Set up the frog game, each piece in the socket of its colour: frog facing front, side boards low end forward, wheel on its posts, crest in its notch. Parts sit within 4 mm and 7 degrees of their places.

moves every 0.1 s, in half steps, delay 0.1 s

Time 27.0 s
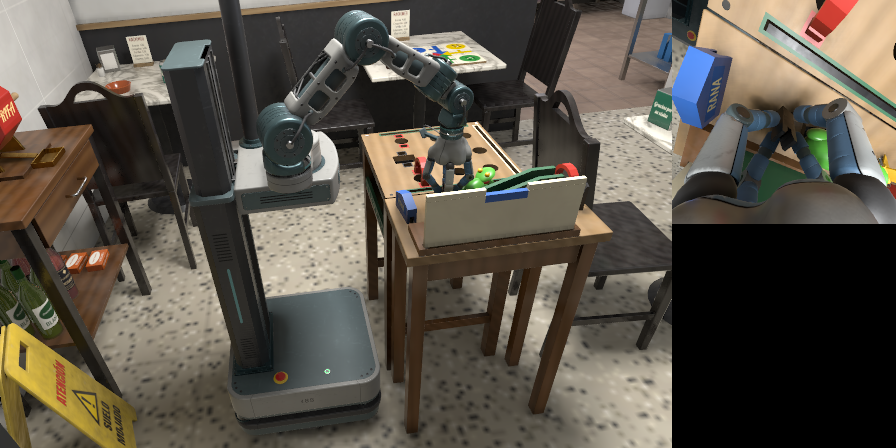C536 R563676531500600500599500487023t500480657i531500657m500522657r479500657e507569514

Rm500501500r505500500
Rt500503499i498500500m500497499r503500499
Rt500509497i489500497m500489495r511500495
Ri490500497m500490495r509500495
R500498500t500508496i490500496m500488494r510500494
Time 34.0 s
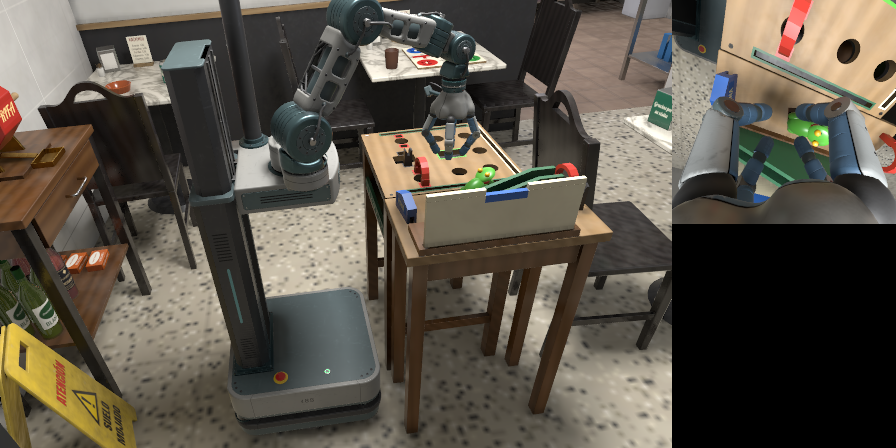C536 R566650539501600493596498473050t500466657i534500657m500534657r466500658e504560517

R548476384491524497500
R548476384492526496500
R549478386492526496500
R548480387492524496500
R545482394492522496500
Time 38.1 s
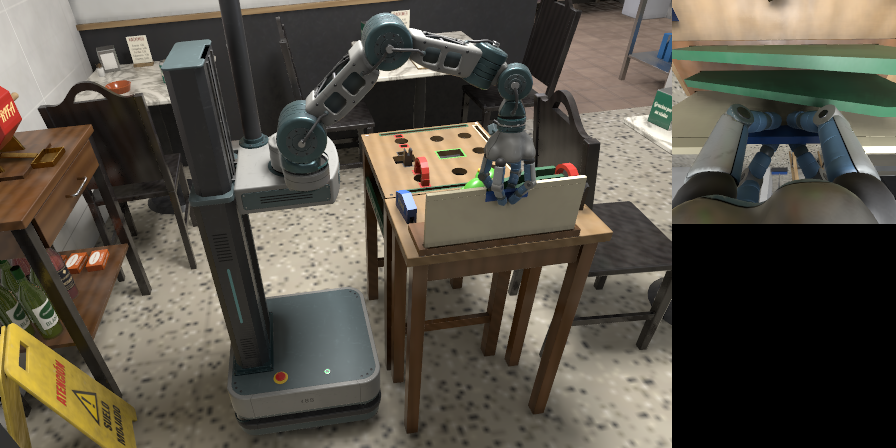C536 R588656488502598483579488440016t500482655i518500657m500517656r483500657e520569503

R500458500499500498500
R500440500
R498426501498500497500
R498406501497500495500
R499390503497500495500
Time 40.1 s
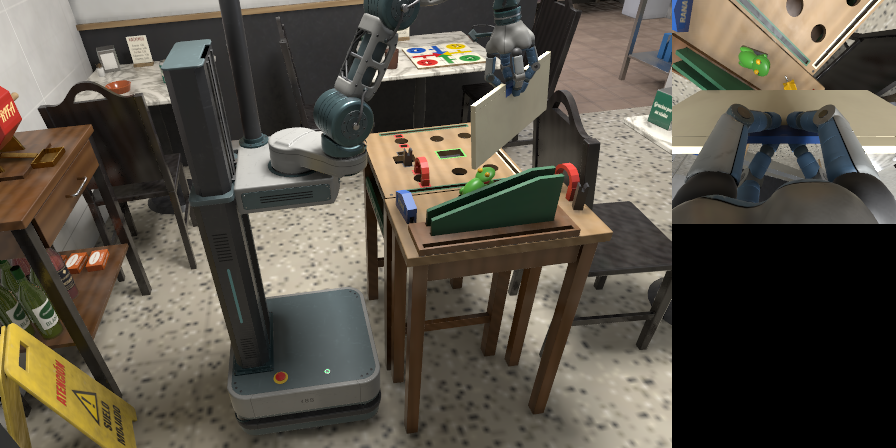C536 R602613546520598491598481507016t500482655i518500657m500517656r483500657e525557532

R530538617501458502500
R530540614499458503500
R529540613499460503500
R532542613499460503500
R531546612498460501500e541548566
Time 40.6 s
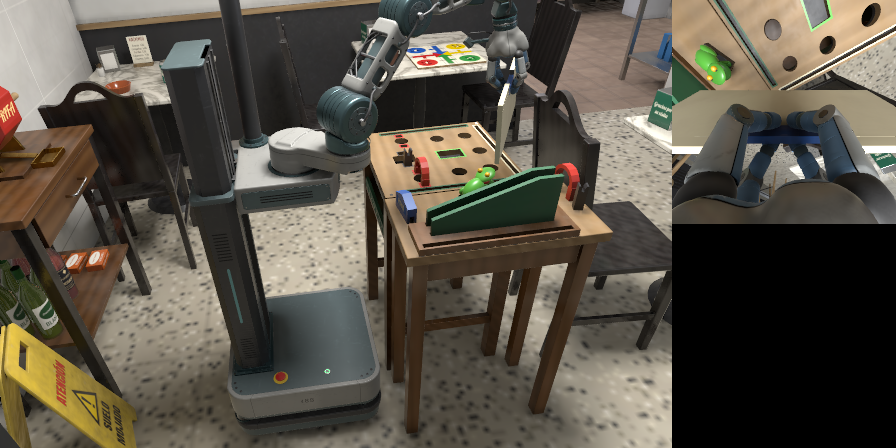C536 R609624576519598498589484542016t500482655i518500657m500517656r483500657e534565546

R530548610498460501500
R528554608497460502500
R528558604497462499500
R526566593497466499500
R522568577499470498500
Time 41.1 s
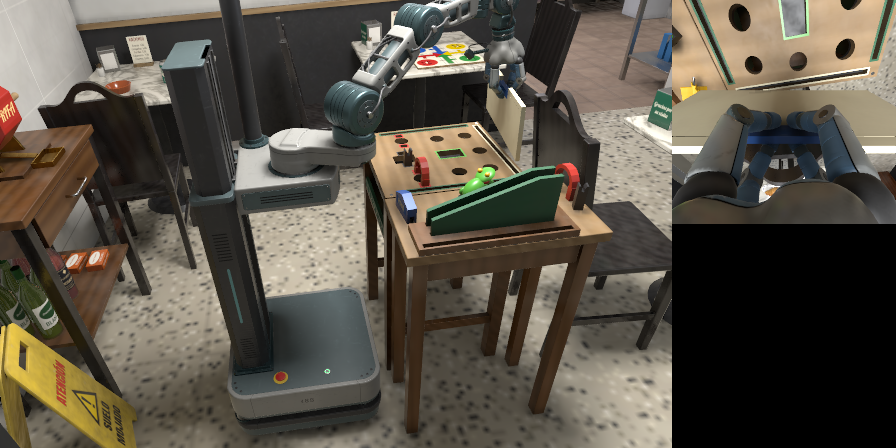C536 R616638604517599501569487571016t500482655i518500657m500517656r484500657e544577565

R515564552499480498500
R509554528500490500500
R503534508e510528501
R503518501m501470479
R499506498
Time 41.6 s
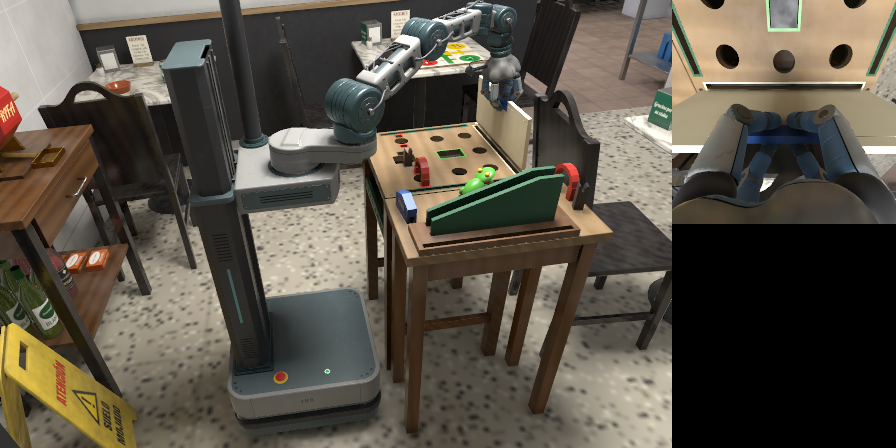C536 R619652614516599502560489579016t500482655i518500657m500517656r484500657e549587573

hold
hold
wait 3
R499498498
hold
hold
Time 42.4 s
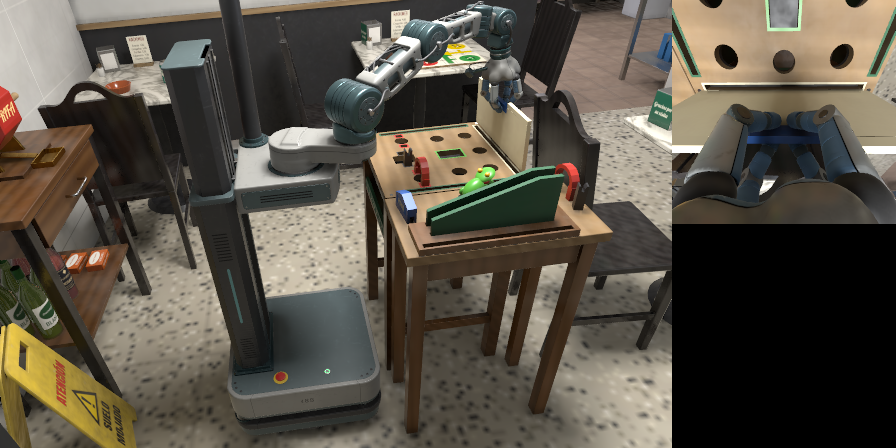C536 R619653614516599502560488579016t500482655i518500657m500516656r484500657e549588572

R498498501
Rm501470480
hold
Rm501470480
R502504499499500503500m501470480
R502510499498498508500m501470480
R500516500498498508500m501470480
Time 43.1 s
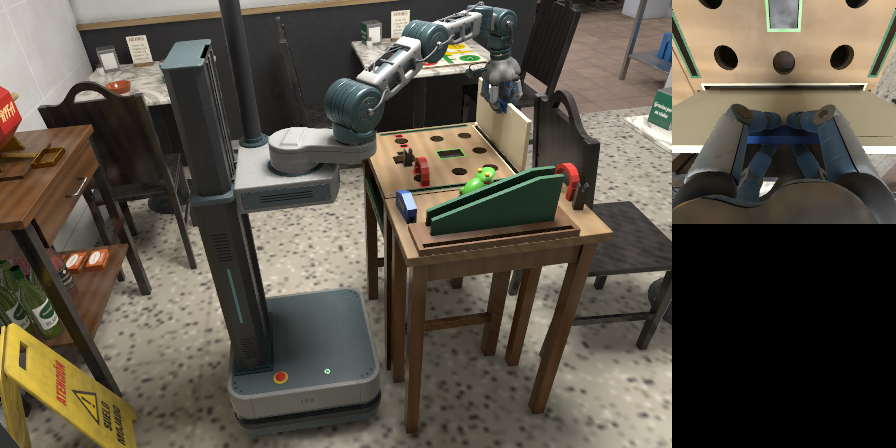C536 R619654614515599502560490579016t500482655i518500657m500516656r484500657e550589572

R499518503m501470480
R498520501m501470480
R500522500i467500478m501470480
R499520498m501470480
R499514498m501470480
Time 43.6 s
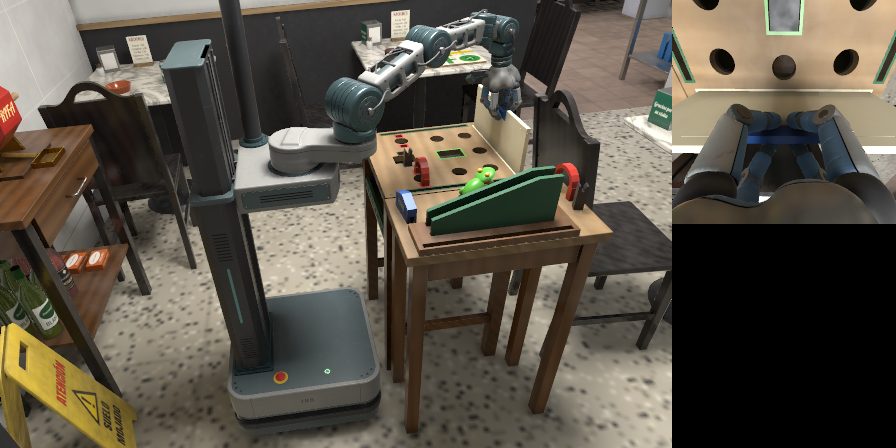C536 R619660614512599501560492580016t500482655i518500657m500516656r484500657e552592573

R499506498m501470480
Rt500516492m501470480
R500498500m502470480
Rm502470480
Rm502470479
R500500500t500509496i482500490m501484491r516500491
R500498500t500500499i501500500m500500501r499500500
Rt500498500i502500500m500502500r498500500
Rt500496500i504500500m500504500r496500500
Rt500489501i510500500m500512500r488500500
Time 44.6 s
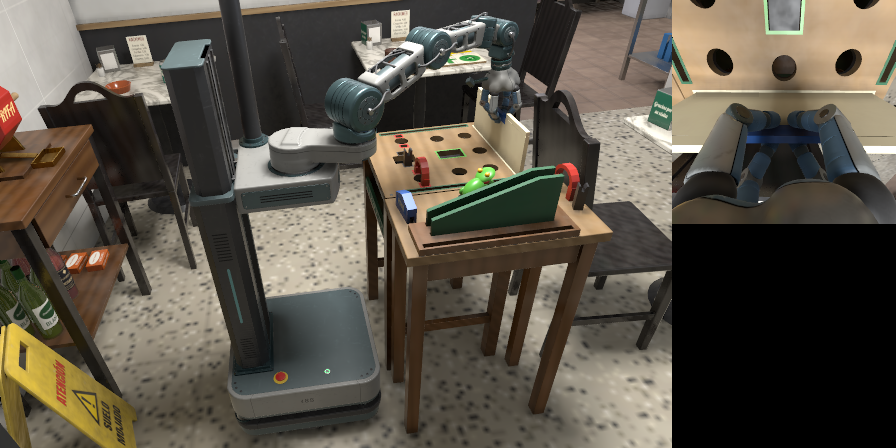C536 R619661614512599501560492580020t500480656i520500657m500518657r481500657e552593573

Rt500487501i512500500m500514500r486500500
Rt500491501m500511500r489500500
R500498500i505500500
R500484500t500491500i510500500m500510500r490500500
R500466500
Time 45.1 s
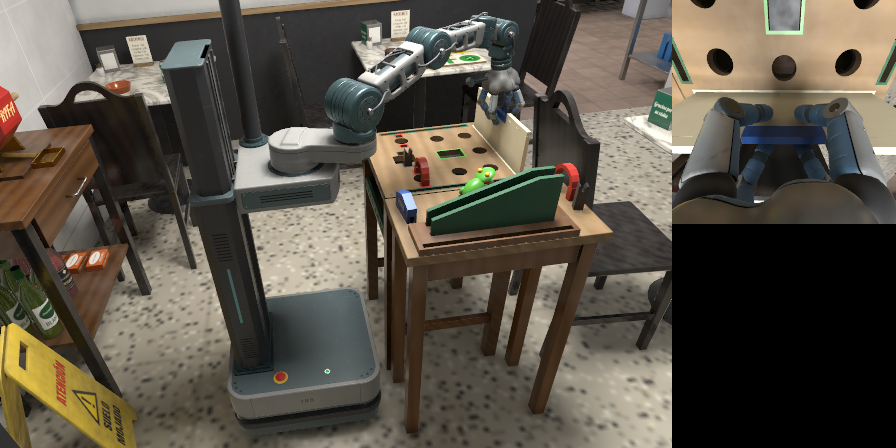C536 R619661614512599501560492580046t500467657i532500657m500532657r468500657e552593573

R499454498t500493500
R499446498
R504438485
R514430467m500501500r499500500
R526444435
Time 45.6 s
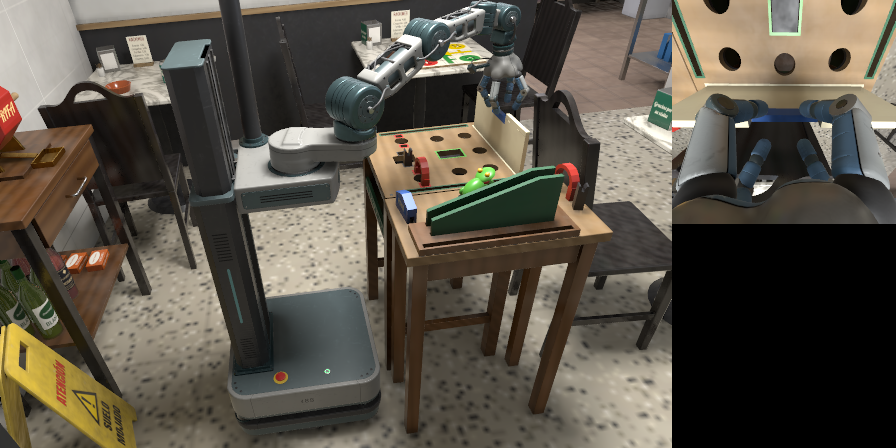C536 R619649613512599501560492580063t500459657i541500657m500541657r459500657e551587574

R535470407499498498500
R541492389498498497500e510492436
R543502383498498497500e512502432
R540506387
R541506389501498497500
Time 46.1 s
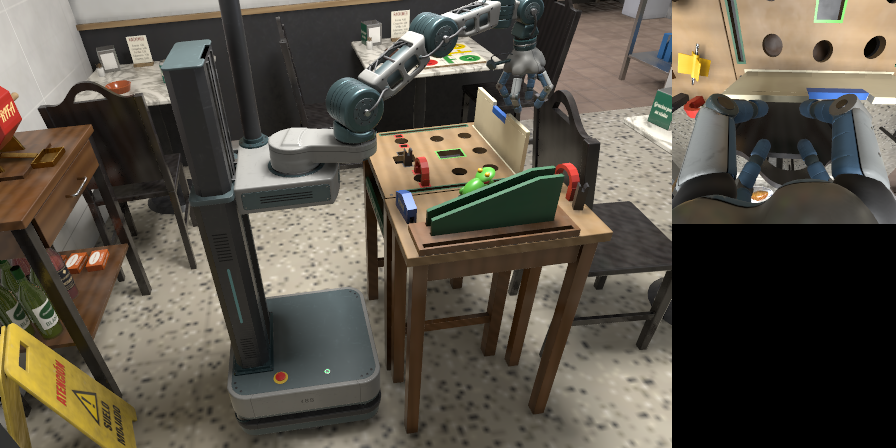C536 R629642590514599501559491581064t500459657i541500657m500541657r459500657e554583562

R543506388499498496500
R542506386499498496500
R543510390
R541514389498498497500
R538528398e523536451
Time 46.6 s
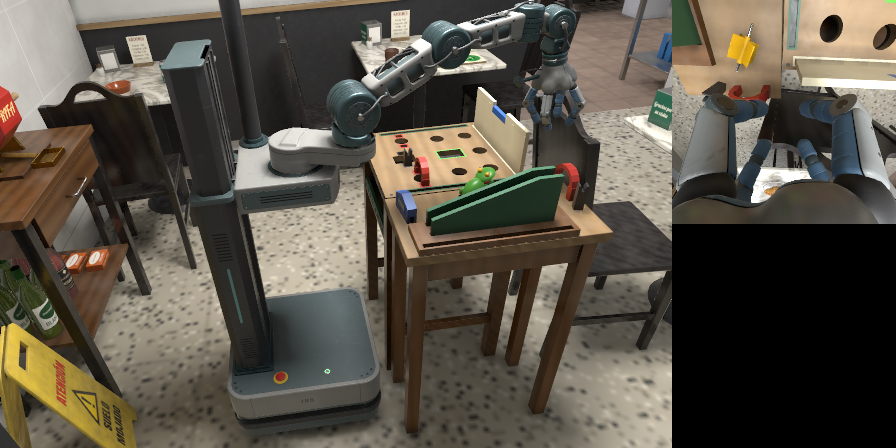C536 R640644561516599501557490582064t500459657i541500657m500541657r459500657e559585545

R533546416499498496500e521542452
R521556445
R510552475
R502536496
R500524500
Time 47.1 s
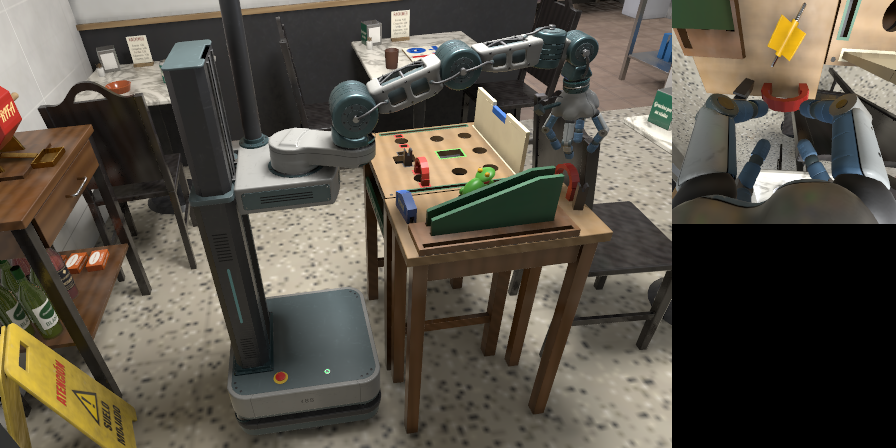C536 R647655542518598500555489583064t500459657i541500657m500541657r459500657e563593535

hold
R500502500
hold
hold
R500514500t500504500i496500500m500496500r505500500
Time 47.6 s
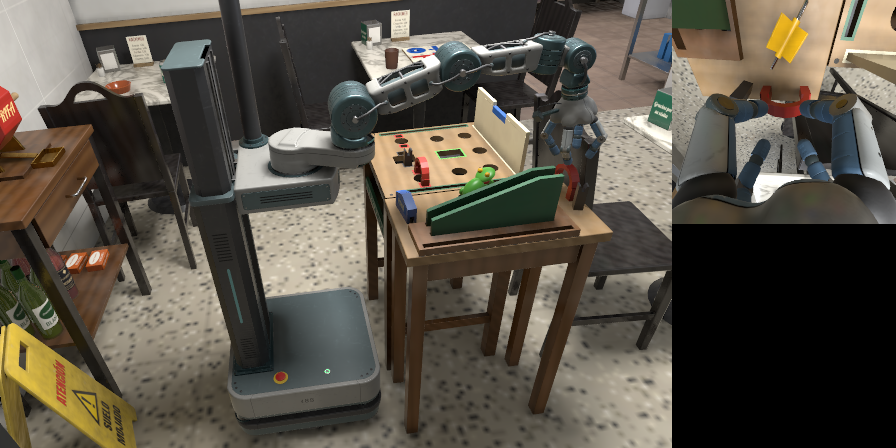C536 R647658542519598500555489582064t500459657i541500657m500541657r459500657e563594535

R498530501500502500500
R498544501t500504500i496500500m500496500
R500546500t500504500i496500500m500496500r505500500
R500540500t500504500i496500500m500496500r504500500
R500530500t500504500i496500500m500496500r504500500
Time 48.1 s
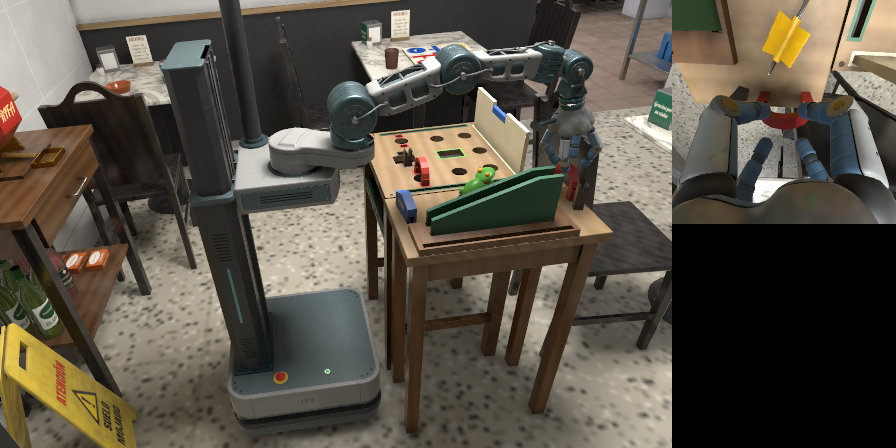C536 R647666542519598500556489582055t500463657i537500657m500537657r464500657e563596535

R500514500t500504500i496500500m500496500r504500500
R500504500t500504500i496500500m500496500r504500500
Rt500504500i496500500m500496500r504500500
Rt500504500i496500500m500496500r504500500
Rt500504500i496500500m500496500r504500500
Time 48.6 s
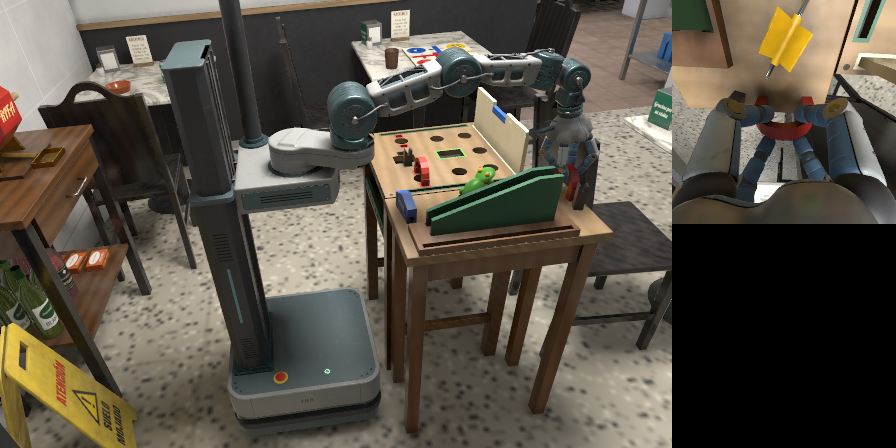C536 R647670542519598500556489582042t500470657i531500657m500531657r470500657e564597535

Rt500504500i496500500m500496500r505500500
Rt500499500i496500500m500496500r499500500
Rt500503499i495500498m500495498r506500498
Rt500512495i482500492m500482492r519500491
Rt500520490i471500484m500471484r531500483
R500496500t500521489i468500482m500469482r533500481
R500476500500500500500
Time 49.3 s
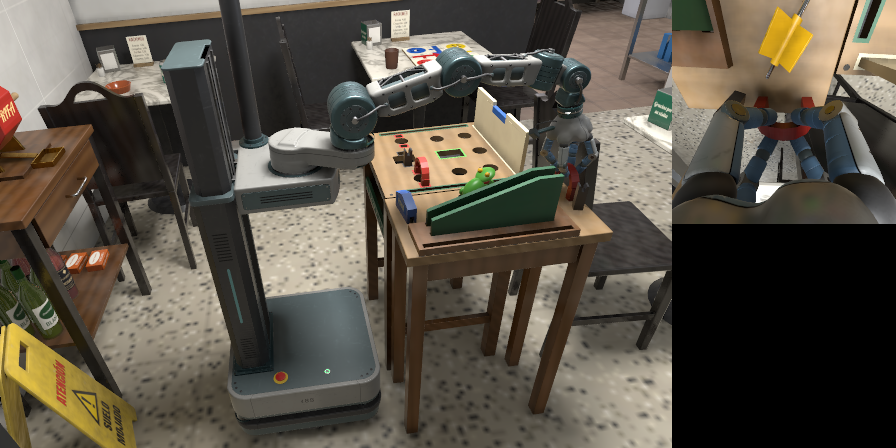C536 R647670542518598500556489582031t500475656i525500657m500525656r474500657e564597535

R500448500r531500482
R500412500e499480506
R498388504
R489376512
R473378525
